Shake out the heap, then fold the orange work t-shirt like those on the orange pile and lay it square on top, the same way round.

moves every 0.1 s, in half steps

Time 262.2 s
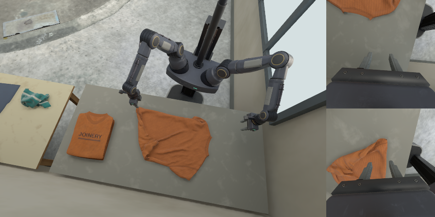C568 R458777370513599498515500599050e481673427 L647770328482598502515500599050e663671394

B510460529
B514449536
B516441541
L497498501 B517439543
B517439544
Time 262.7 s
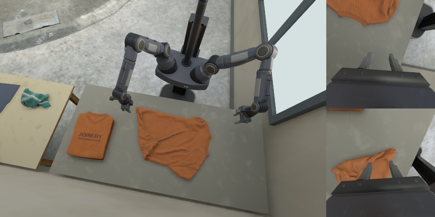C568 R443777359514599500503500600050e459674419 L635769342483598500502500600050e644671409

B516443542
B513450537
B510461528
B507473520
B503487510
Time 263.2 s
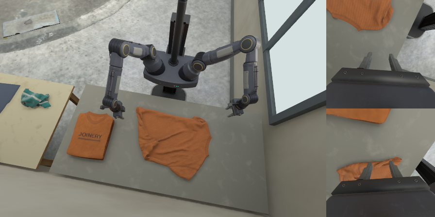C568 R431777347514599501491500600050e441673408 L624769353483599498490500599050e626671421

hold
hold
hold
hold
hold
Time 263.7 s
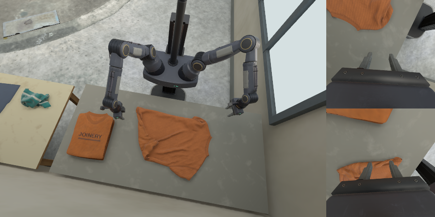C568 R432777347513599501490500600050e440673408 L625770354483598498489500599050e625671422

hold
hold
R510502494500508500500
R523506488502516501500
R537510478501524503500
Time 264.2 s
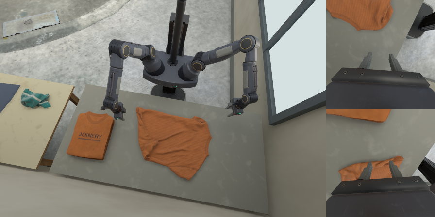C568 R434778345513599501495499600050e441674407 L625770354483598498489500599050e625671422

R546514474501530503500
R551516470501532503500
R551514470502532504500
R549514469502534504500
R551514470501534503500
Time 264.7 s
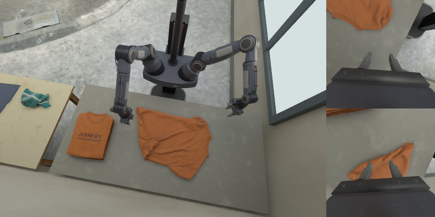C568 R447782338510599500523498597050e450676400 L625770354483598498489500599050e625671422

R550514471501534503500
R547514472501532503500
R551514470502532504500
R551514470502532504500
R551514470501534503500
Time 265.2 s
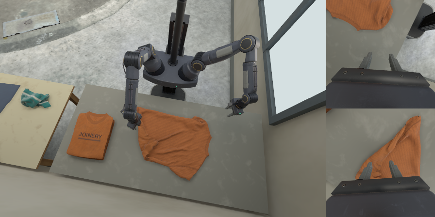C568 R460786329507600499550498586050e462680393 L625770354483598498489500599050e625671422

R547514472501534503500
R547514472501532503500
R548514470501532503500e552528475
R550514471501534503500e554532476
R550514471502534504500e551536477
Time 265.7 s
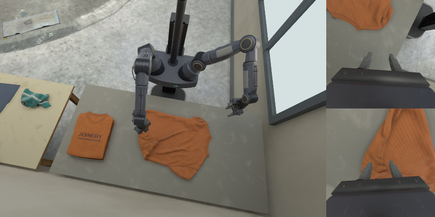C568 R473790321504600498574498567050e474686387 L625770354483598498489500599050e625671422

R548514470501532503500e546538478
R548514470501532503500
R550514471501532503500
R549514473501532503500
R537512480502526501500
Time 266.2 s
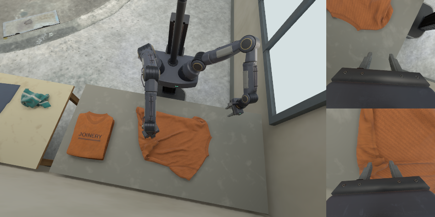C568 R486794314500600499590500543050e486696383 L625770354483598498489500599050e625671422

R524508486502518501500
R510502494
hold
R499498502498500499500
hold
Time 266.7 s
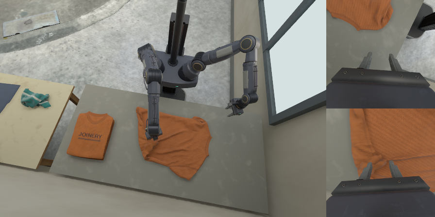C568 R489795311500600500593500536050e488700381 L625770354483598498489500599050e625671422

hold
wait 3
R496498502
hold
hold
hold
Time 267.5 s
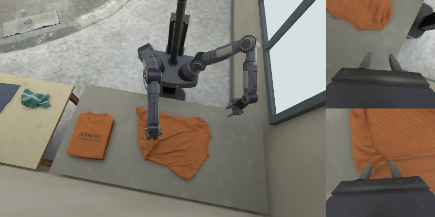C568 R489795311500600500593500536050e488700381 L625770354483598498489500599050e625671422

R499498497500508500495
R502500492500518500500
R505502487500526500500
R506502485500530500500
R505502484500534500500
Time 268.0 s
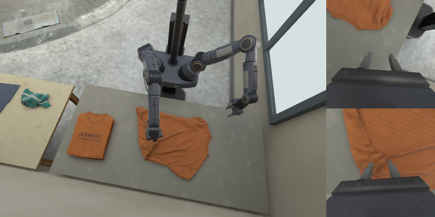C568 R490795309500600500598500520045e489703380 L625770354483598498489500599050e625671422

R504506486500536500500
R504508486500536500500
R505510487500534500500
R503512488498534499500
R502514489498534499500
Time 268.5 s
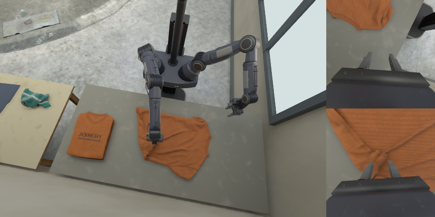C568 R492798305500600500599500488045e490710378 L625770354483598498489500599050e625671422

R501514491500534500500
R502516492500534500500
R501518494500534500500
R499522495500534500500
R499534495500534500500
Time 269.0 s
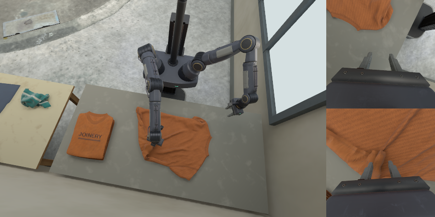C568 R492802302500600501591500459045e490718376 L625770354483598498489500599050e625671422

R499544497498534499500
R500544500498528499500
R500532500500520500500
R497516501
hold
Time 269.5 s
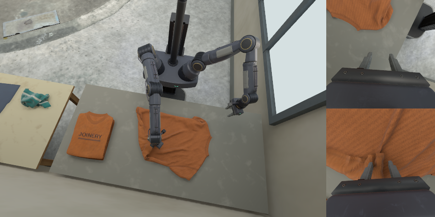C568 R492812301500600501580501440045e489726374 L625770354483598498489500599050e625671422

R499498502
hold
hold
hold
R498502503
R498508503
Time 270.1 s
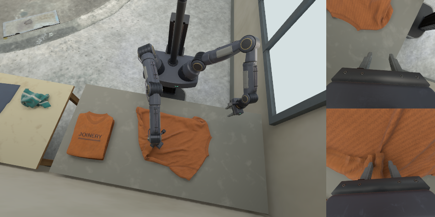C568 R492812301500600501580500441045e489727374 L625770354483598498489500599050e625671422

R498512503
R499510502
R499510502
R500510504
R500512504
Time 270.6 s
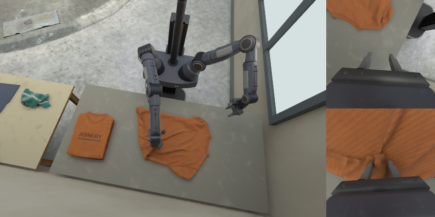C568 R492815301500600501580501441045e489729374 L625770354483598498489500599050e625671422

R498510503
R498510503
hold
hold
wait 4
R500500504
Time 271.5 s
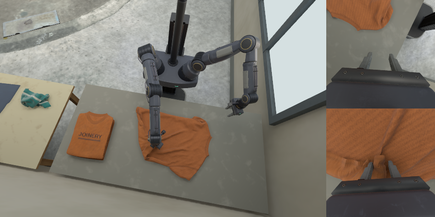C568 R492817301500600501580501441045e489731374 L625770354483598498489500599050e625671422

hold
hold
hold
R498498503498500499460
R498498503498500499460
R499498502500500500460
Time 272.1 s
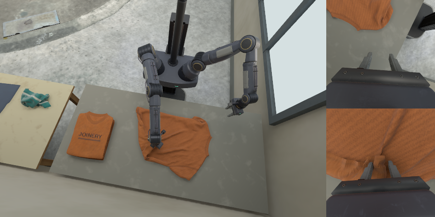C568 R493817301500600500580500441043e489730374 L625770354483598498489500599050e625671422

hold
R498498503500502500464
R498498503
hold
hold
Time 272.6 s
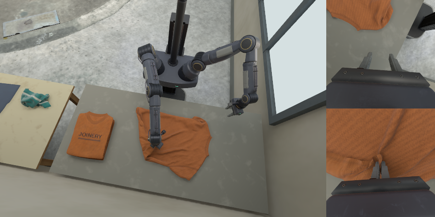C568 R493817301500600500580500440004e489730374 L625770354483598498489500599050e625671422

hold
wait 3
R492482502497494501500
R484462500496488502500
R476444497492482505500
R470440496492478505500
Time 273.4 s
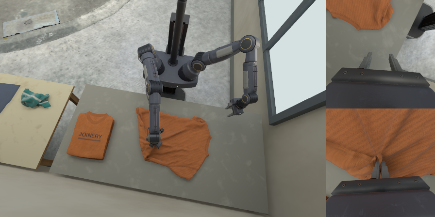C568 R489810300498600497585500448004e489723375 L625770354483598498489500599050e625671422

R467446497492474505500e501452510
R465458496492470505500
R468466495492468505500
R466468494492468505500
R466472494492468505500
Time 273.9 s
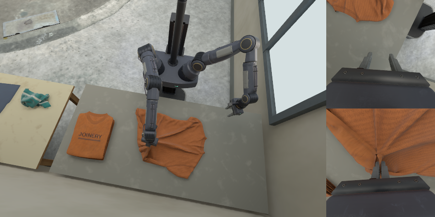C568 R481800298496599489596501472004e488712377 L625770354483598498489500599050e625671422

R466474494492468505500
R468478495492468505500
R468480495492470505500
R467484492492468505500
R469488493492470505500
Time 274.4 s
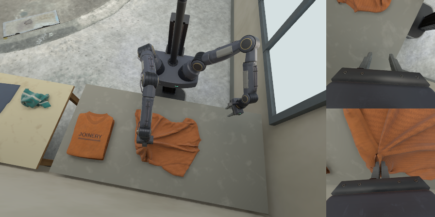C568 R473795296496598482600504499004e483705378 L625770354483598498489500599050e625671422

R475492495495476504500
R483494497496482502500
hold
R496498502
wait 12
R499498502500498500536
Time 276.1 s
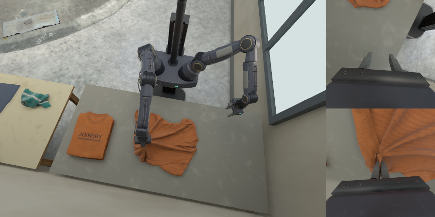C568 R470795295497598479599506509004e480704378 L625770354483598498489500599050e625671422

hold
hold
hold
hold
hold
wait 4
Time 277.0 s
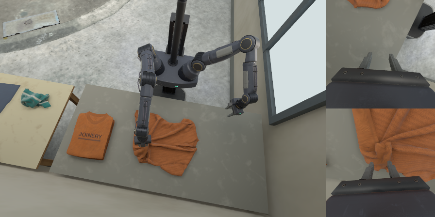C568 R470795295497598479599506510040e480704378 L625770354483598498489500599050e625671422

R475496506500496500500
R451494508502490501500
R429492514503486502500
R424488515505482503500
R433486519505478503500
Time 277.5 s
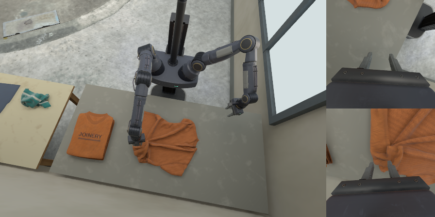C568 R458793297497598481598507520040e472703379 L625770354483598498489500599050e625671422

R447484519505474503500
R461480523508470502500
R469478526508468502500
R474474529508468502500
R482474531510468503500
